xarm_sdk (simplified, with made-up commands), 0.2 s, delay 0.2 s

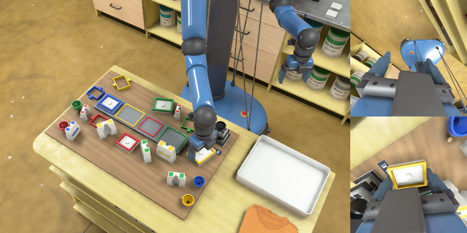R 525 -298 31, -1 0 -100, 41 -91 0, 90. L 330 172 107, 0 0 -100, -19 -98 0, 94. Base. Camera 1173 -580 1188, -58 16 -80, 27 96 0
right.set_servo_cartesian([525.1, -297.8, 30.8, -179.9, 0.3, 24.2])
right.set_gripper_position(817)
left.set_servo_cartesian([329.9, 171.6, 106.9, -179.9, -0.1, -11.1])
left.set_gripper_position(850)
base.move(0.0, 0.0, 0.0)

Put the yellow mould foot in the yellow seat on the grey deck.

right.set_servo_cartesian([525.4, -297.7, 33.0, -179.9, 0.3, 24.2])
right.set_gripper_position(763)
left.set_servo_cartesian([329.9, 171.7, 106.8, -179.9, -0.1, -11.1])
